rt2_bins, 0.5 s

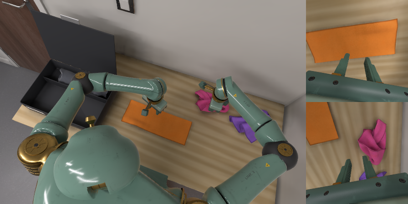R 545 -240 950, 7 -1 -100, 100 0 7, 30. L 441 15 916, -1 -1 -100, 36 93 -2, 39. Base. Camera 76 -100 1838, 39 13 -91, 36 -93 2

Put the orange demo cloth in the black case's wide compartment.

0 136 112 129 129 117 128 186 115 111 95 130 126 193 164 128 128 128
